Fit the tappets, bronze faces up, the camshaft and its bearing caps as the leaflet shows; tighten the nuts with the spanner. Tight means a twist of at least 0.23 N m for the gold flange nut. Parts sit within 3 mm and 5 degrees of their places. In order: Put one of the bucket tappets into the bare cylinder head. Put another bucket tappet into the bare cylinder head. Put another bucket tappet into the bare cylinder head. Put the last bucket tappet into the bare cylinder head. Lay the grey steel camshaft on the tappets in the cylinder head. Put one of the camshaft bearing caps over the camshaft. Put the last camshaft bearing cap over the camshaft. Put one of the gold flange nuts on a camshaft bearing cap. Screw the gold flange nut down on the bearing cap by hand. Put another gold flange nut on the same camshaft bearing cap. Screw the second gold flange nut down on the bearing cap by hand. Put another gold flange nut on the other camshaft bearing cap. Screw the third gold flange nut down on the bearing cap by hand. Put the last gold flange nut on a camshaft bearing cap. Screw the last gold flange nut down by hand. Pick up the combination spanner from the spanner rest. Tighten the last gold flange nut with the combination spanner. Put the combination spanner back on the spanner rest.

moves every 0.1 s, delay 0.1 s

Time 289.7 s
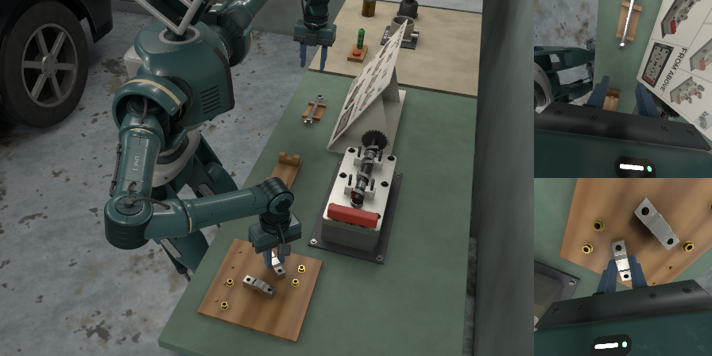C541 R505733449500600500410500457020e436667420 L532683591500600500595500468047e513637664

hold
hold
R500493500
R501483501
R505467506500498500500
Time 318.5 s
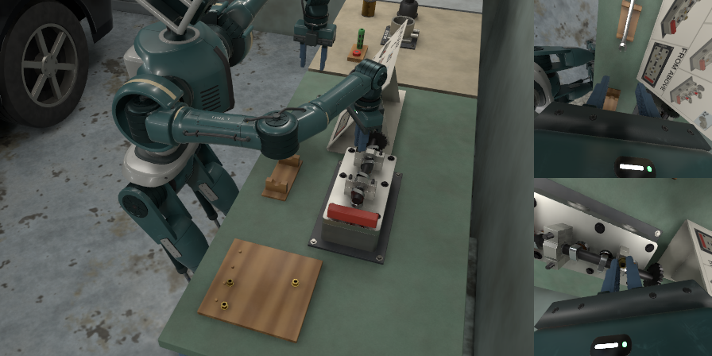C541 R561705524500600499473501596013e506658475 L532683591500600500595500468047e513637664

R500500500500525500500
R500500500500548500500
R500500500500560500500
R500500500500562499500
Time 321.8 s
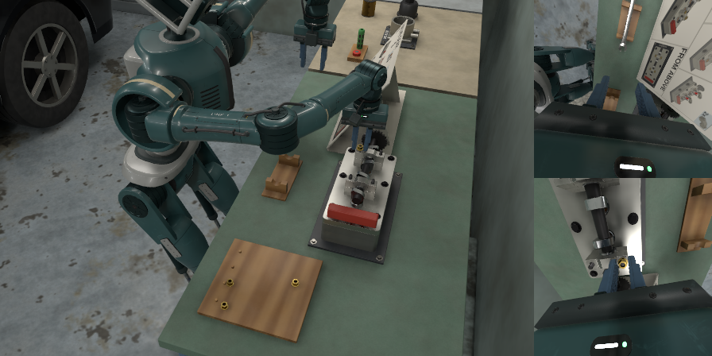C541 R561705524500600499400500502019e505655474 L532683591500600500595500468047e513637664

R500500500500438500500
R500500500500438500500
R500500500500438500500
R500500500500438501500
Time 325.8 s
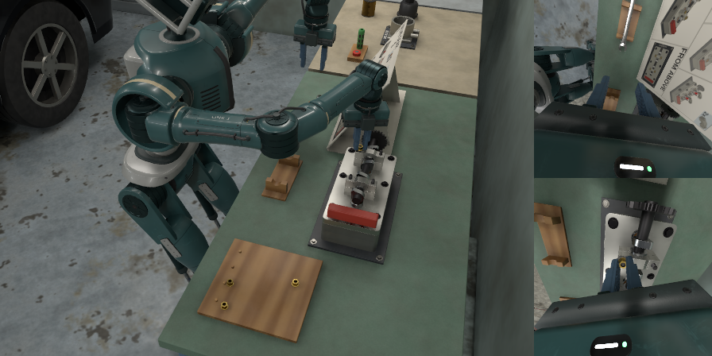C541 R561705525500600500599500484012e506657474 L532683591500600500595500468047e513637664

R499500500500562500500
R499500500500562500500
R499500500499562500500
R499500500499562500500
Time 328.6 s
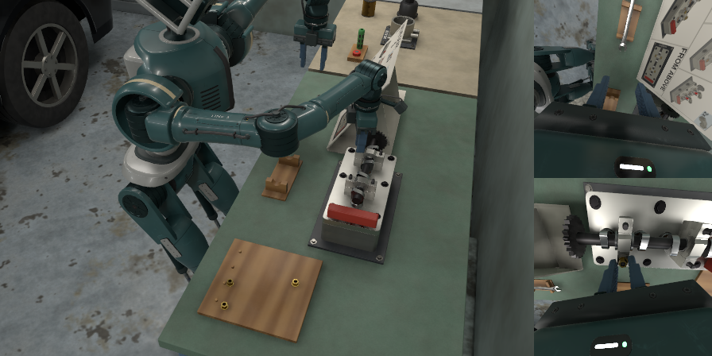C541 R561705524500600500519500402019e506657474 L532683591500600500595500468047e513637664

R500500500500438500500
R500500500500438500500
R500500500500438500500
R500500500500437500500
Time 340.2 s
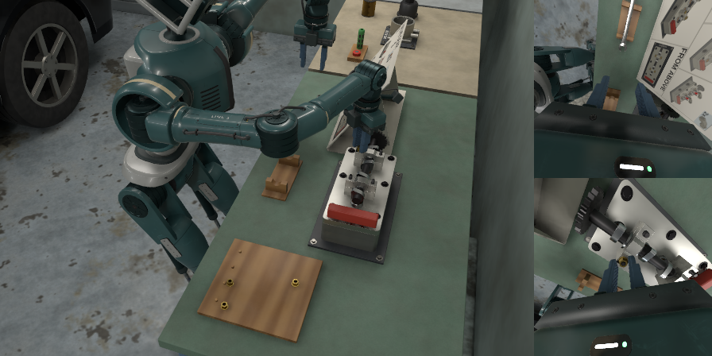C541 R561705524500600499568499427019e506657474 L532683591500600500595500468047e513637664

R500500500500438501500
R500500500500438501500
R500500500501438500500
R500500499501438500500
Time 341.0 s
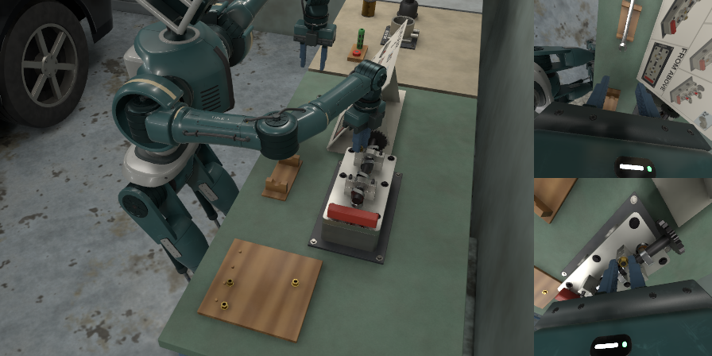C541 R561705524500600500557500582019e506658474 L532683591500600500595500468047e513637664

R500500500500439500500
R500500500500445500500
R500500500500454501481
R500500500500472501500
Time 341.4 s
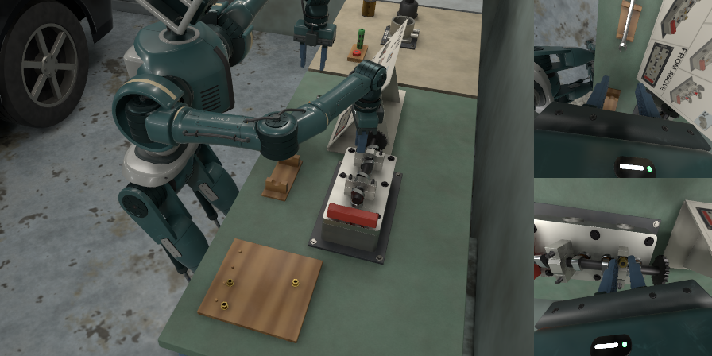C541 R561705524500600500482500598015e506658474 L532683591500600500595500468047e513637664

R500500501500489500500
R500500500
hold
hold
R500500500500524500500
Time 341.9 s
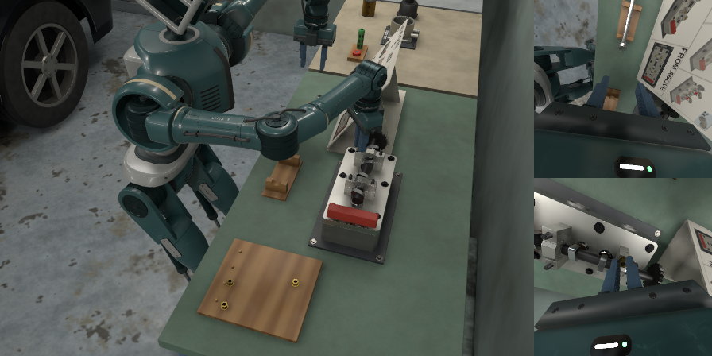C541 R561705524500600500472500596012e506658474 L532683591500600500595500468047e513637664

R500500500500547500500
R500500500500557500500
R500500500500557500500
R500500500500558500500
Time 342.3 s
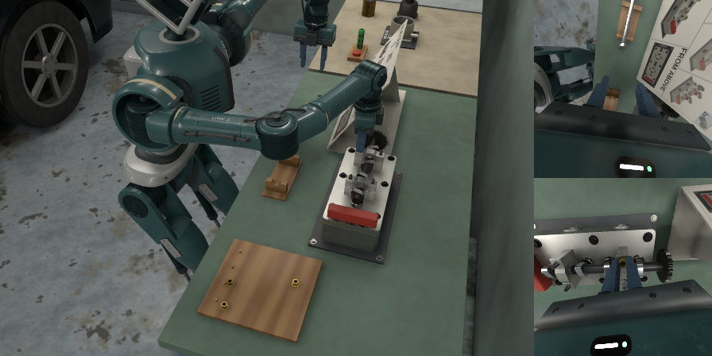C541 R561705524500600500534500594012e506658474 L532683591500600500595500468047e513637664

R500500500500558500500
R500500500500558500500
R500500500500558500500
R500500499500558500500
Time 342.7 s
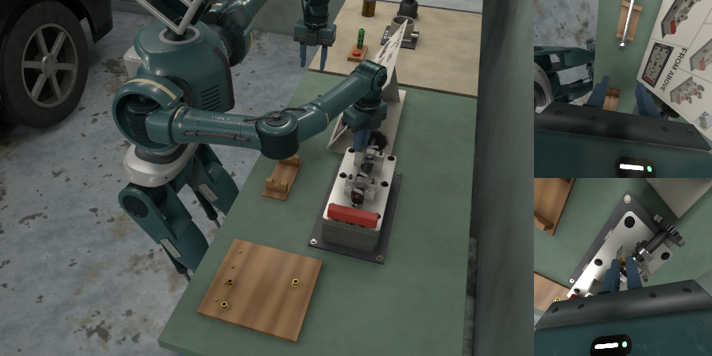C541 R561705525500600500593500537012e506658474 L532683591500600500595500468047e513637664

R500500499499556500500
R499500499499543500500
R499500500500528500500
R499500500500521500500
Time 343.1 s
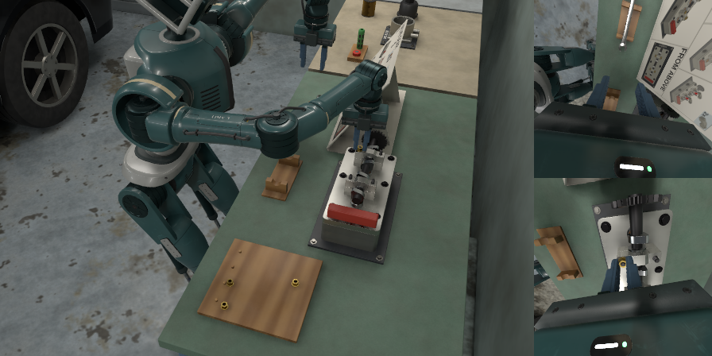C541 R561705525500600500595500470012e506657474 L532683591500600500595500468047e513637664

R499500500500519500500
R499500499500519500500
R499500499500522500500
R499500500500534500500
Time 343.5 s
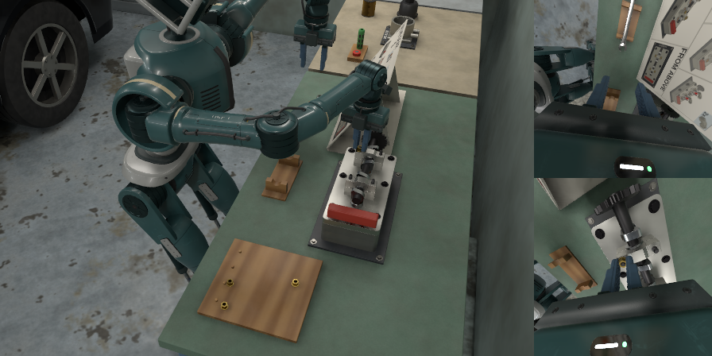C541 R562705525500600500583500444012e506657474 L532683591500600500595500468047e513637664

R499500500500548501500
R499500500500556501500
R499500500500558500500
R499500500500558500500
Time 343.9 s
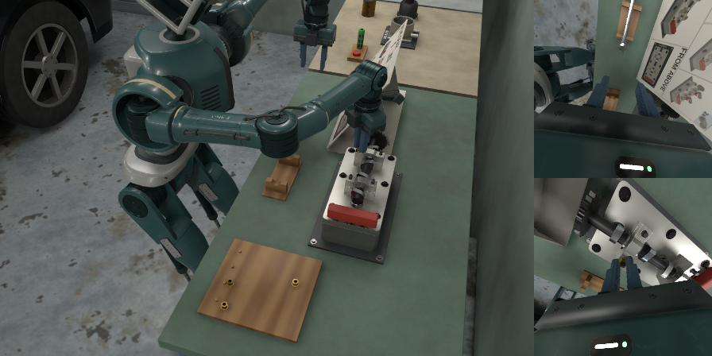C541 R562705524500600500528500404012e506657474 L532683591500600500595500468047e513637664

R499500500500558500500
R499500500500558501500
R499500500500558501500
R499500500500557500500
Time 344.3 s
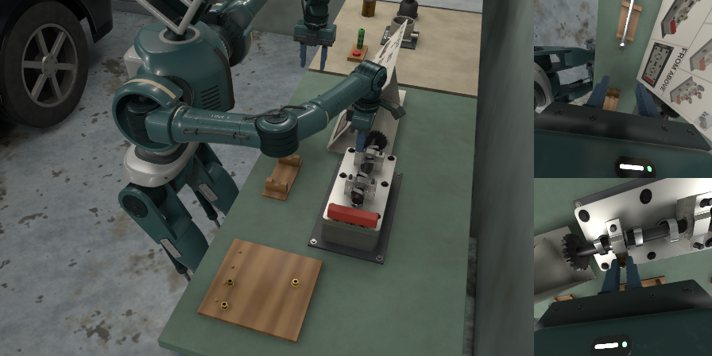C541 R562706524500600500439500421012e506656474 L532683591500600500595500468047e513637664

R499500500500556500500
R499500500500549500500
R499500500500541501500
R499500500500531501500
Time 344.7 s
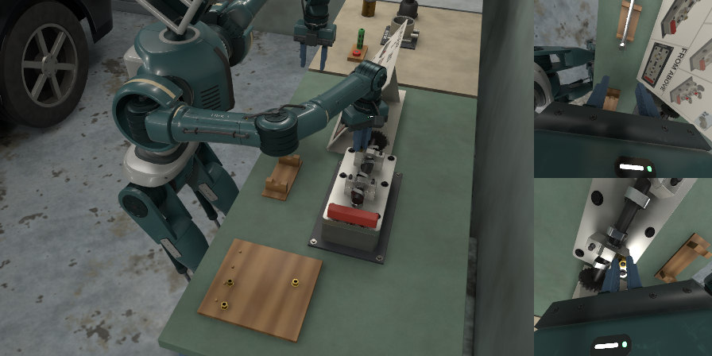C541 R562706524501600500404500473012e505656474 L532683591500600500595500468047e513637664

R499500500500525500500
R499500500500520500500
R499500500500518500500
R499500500500517501500
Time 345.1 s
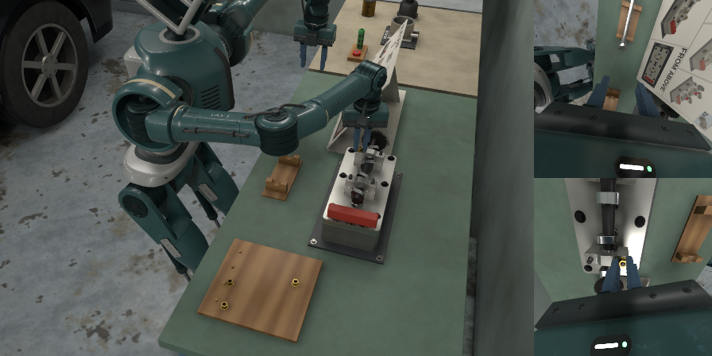C541 R561706524500600500400500508012e505655474 L532683591500600500595500468047e513637664

R499500500500516501500
R500500500500495500500
hold
hold
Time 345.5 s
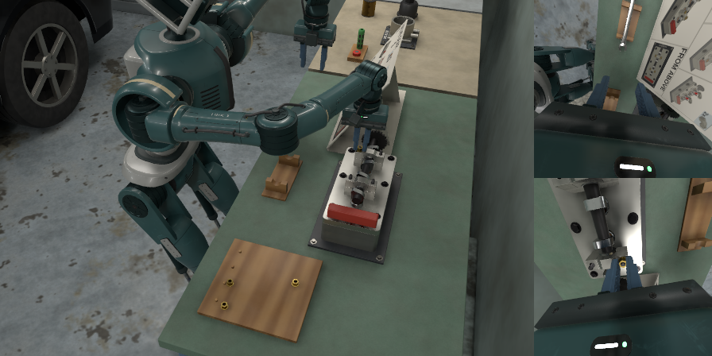C541 R561706524500600500401500514012e505655474 L532683591500600500595500468047e513637664

hold
hold
R500500500500500500512
hold
hold
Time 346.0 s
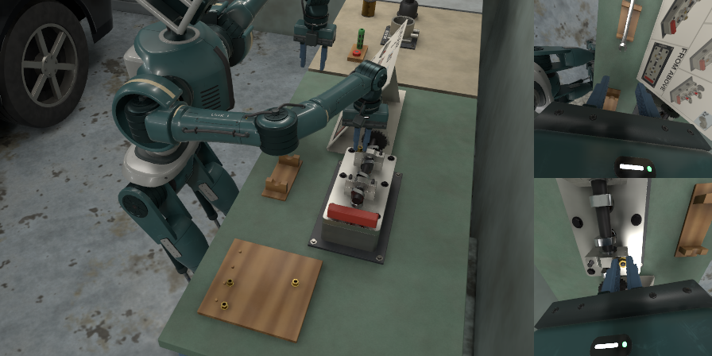C541 R561706524500600500401500513019e505655474 L532683591500600500595500468047e513637664

hold
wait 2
R500492500
R498485497500498500504
R492482485500487499500
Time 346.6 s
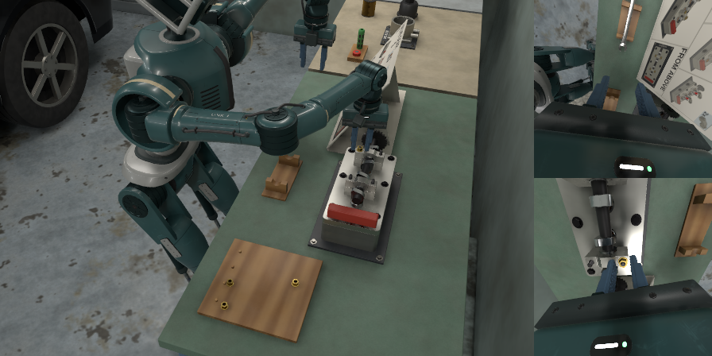C541 R561704524500600500401500513024e505654474 L532683591500600500595500468047e513637664

R484486469500473500500
R476492454500461500500
R471498446500454500500
R469502442500451500500
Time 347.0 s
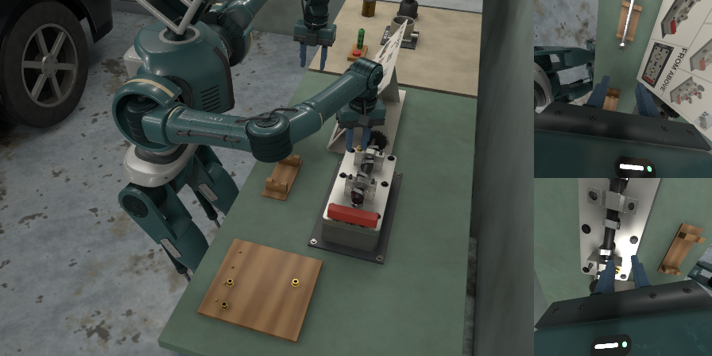C541 R554699510501600500404501471028e497653456 L532683591500600500595500468047e513637664

R469503441500449501500
R469503441499449501500
R469504442499449501500
R470509442500450500500
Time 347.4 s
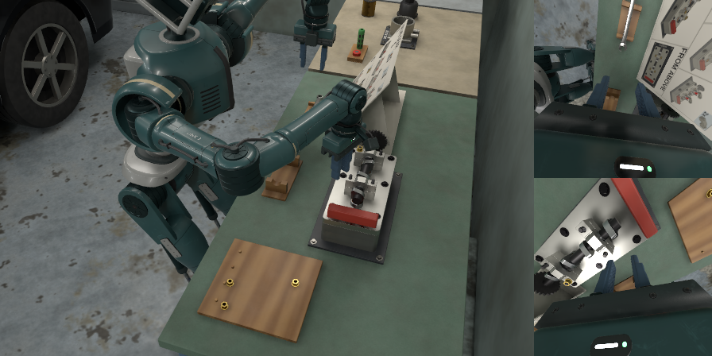C541 R541700486501600500447500415028e480656437 L532683591500600500595500468047e513637664

R470516443500450500500
R471526445500451500500
R473533449499454501500
R475539452499456501500
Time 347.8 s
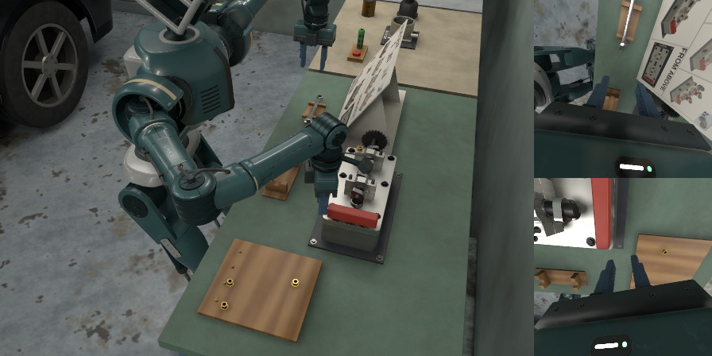C541 R529708462501600500515500401028e461662426 L532683591500600500595500468047e513637664

R476541454500458500500
R478539458500462500500
R481533465500468500500
R487523476500477500500
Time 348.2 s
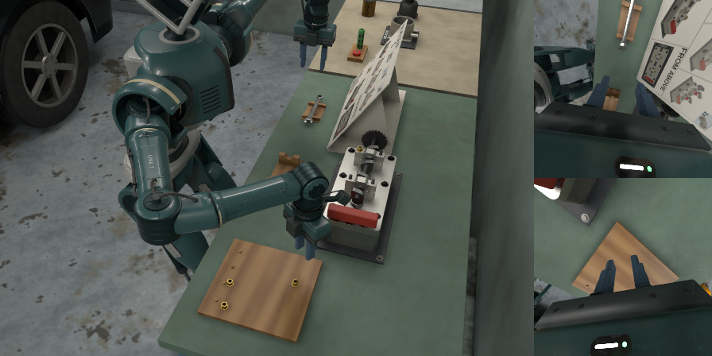C541 R519726442500600500570500428028e446668422 L532683591500600500595500468047e513637664

R492514485500486500500
R497506493499494500500
hold
R500500500
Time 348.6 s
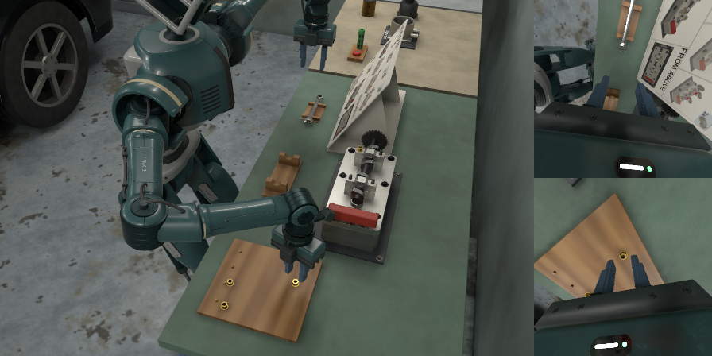C541 R517730438500600500578500438028e443669421 L532683591500600500595500468047e513637664

R500500500500500500500
hold
hold
R500505500500499500497e501498500
R500511500
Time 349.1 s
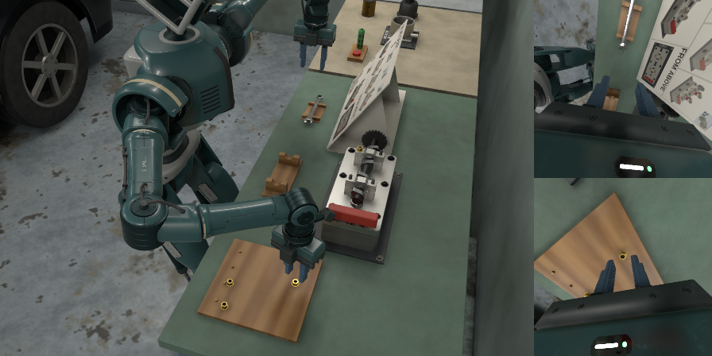C541 R517730438500600500579500438028e444668421 L532683591500600500595500468047e513637664

R500513500
R500514500501499500500
R500512500
R500509500
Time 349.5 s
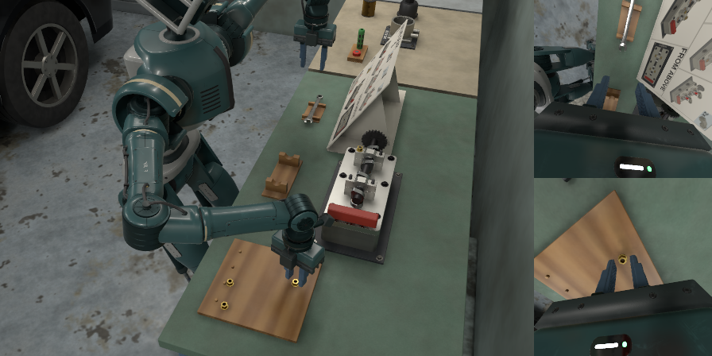C541 R517735438500600500580500439025e444670421 L532683591500600500595500468047e513637664

R500505500
hold
hold
hold
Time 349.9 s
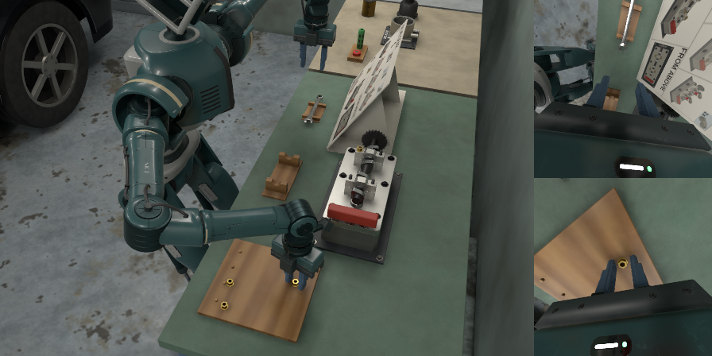C541 R517737438500600500580500440025e444670421 L532683591500600500595500468047e513637664

R500499500500500500475
hold
R500500500
hold
hold
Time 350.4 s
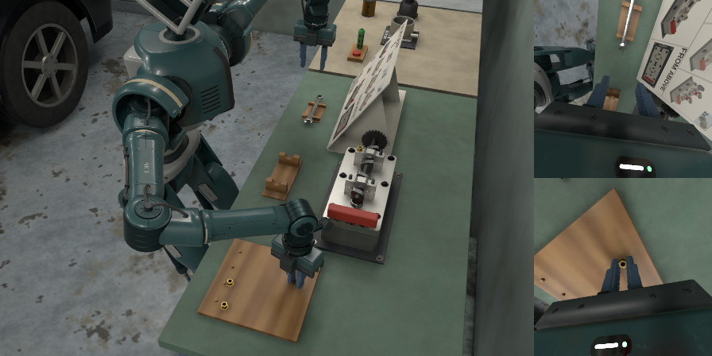C541 R517737438500600500580500440012e444670421 L532683591500600500595500468047e513637664

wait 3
R500492500
R501482501500499500500
R506467508500494500500
R512457517499487500500
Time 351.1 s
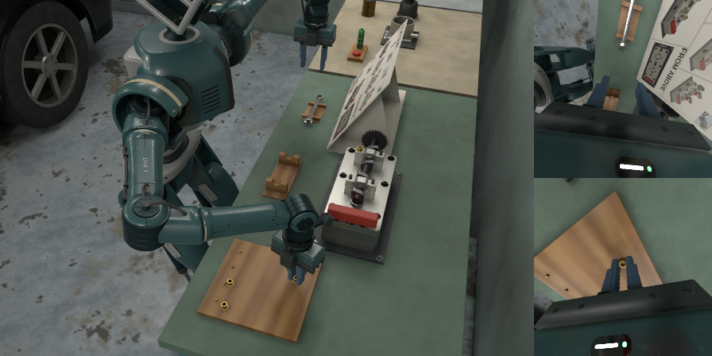C541 R517730439500600501582500442012e444668421 L532683591500600500595500468047e513637664

R522454530499477500500
R529457539500469500500e539486509
R533460545500465500500e545484514
R534462547500464500500e546482518
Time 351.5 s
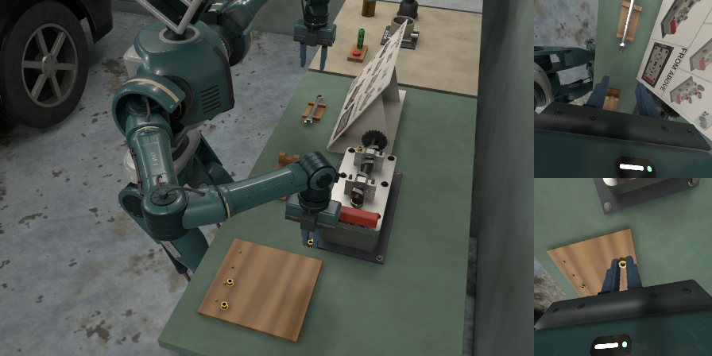C541 R528711454500600500598500479012e459662425 L532683591500600500595500468047e513636664

R535468549500462500500e550485524
R537474551500460500500
R539484554500458500500
R540493556500457499500
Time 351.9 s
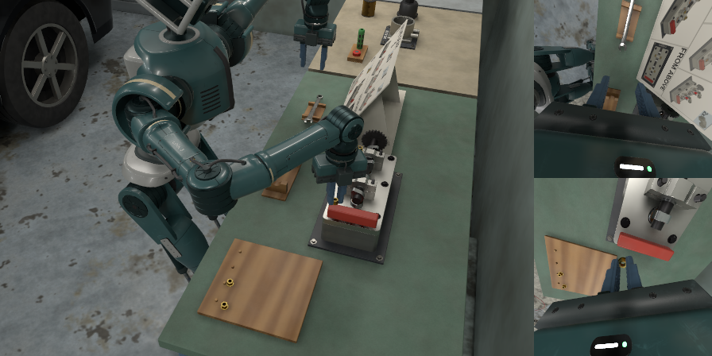C541 R543700475500600500593500536012e480657437 L532683591500600500595500468047e513637664

R541498557500457499500
R541501556500457499500
R540502556500457499500
R540502555500458499500
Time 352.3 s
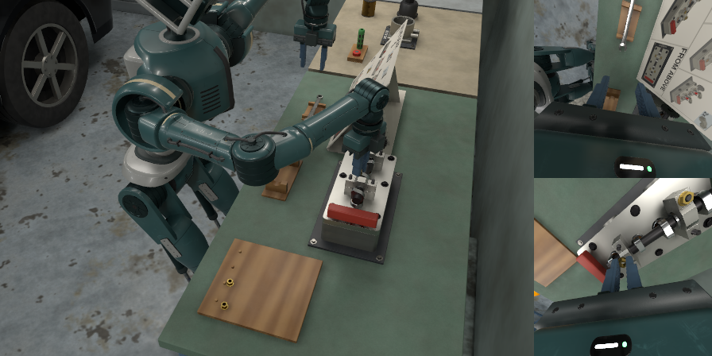C541 R560700499500600500555500584012e498656458 L532683591500600500595500468047e513637664

R537502550500462499500
R532502543500467499500
R523502530500476499500
R515501518500485499500
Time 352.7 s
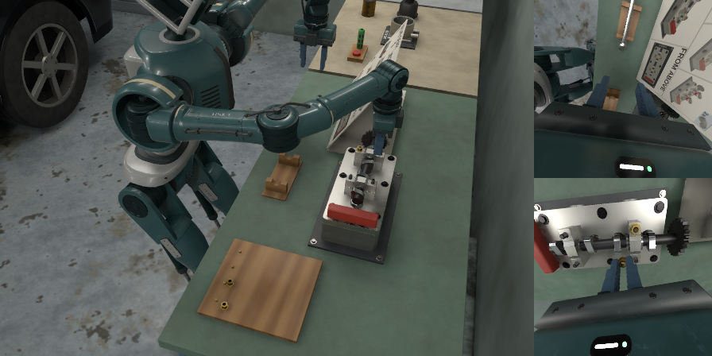C541 R573700518499600500510500599012e508656482 L532683591500600500595500468047e513637664

R508500507500493499500
hold
hold
hold
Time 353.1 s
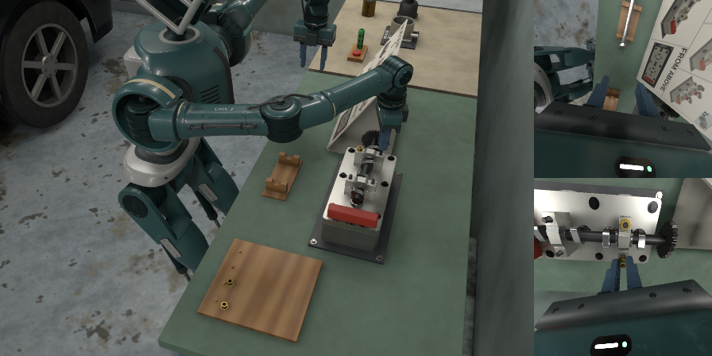C541 R575700520500600500504500600012e508655486 L532683591500600500595500468047e513637664

R500501500
hold
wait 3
R500504500
R500507501
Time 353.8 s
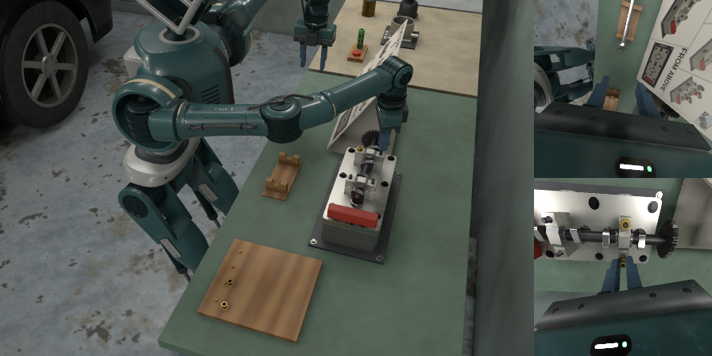C541 R575701520500600500504500600012e508656485 L532683591500600500595500468047e513637664

R500508501
R500506500
R500505500
R500504500
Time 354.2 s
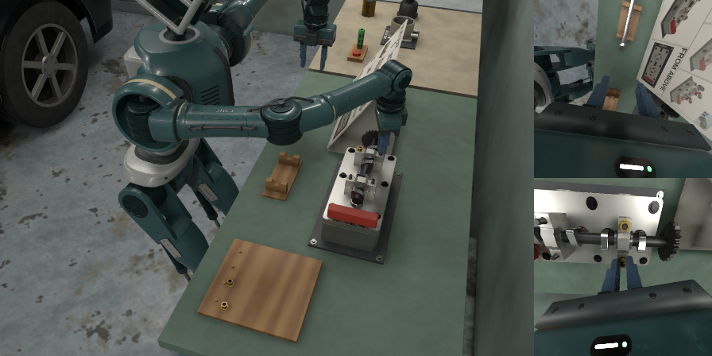C541 R574704520500600500504500600012e508657485 L532683591500600500595500468047e513637664

R500503500
hold
hold
R500501500500525500500
R500501500500550500500
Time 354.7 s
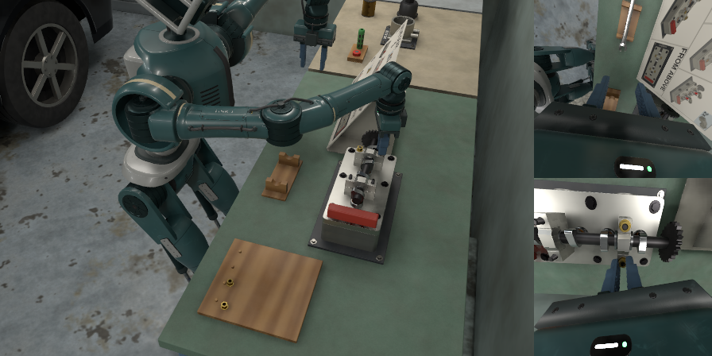C541 R575704520500600500507500600012e508657485 L532683591500600500595500468047e513637664

R500501500500561500500
R500501500500562500500
R500501500500562500500
R500501500500562500500
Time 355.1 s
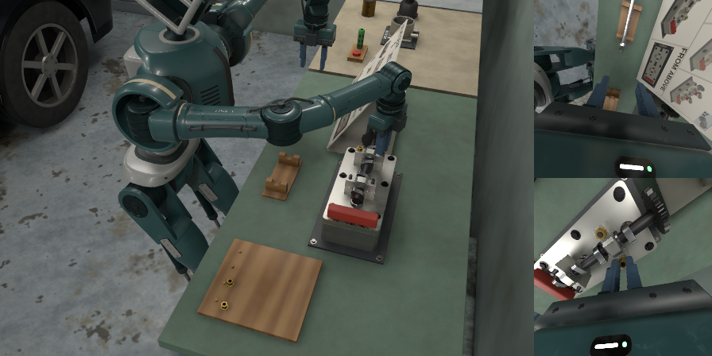C541 R575705520500600500581500559012e508657485 L532683591500600500595500468047e513637664

R500501500500562500500
R500501500500562500500
R500501500500562500500
R500501500500562500500
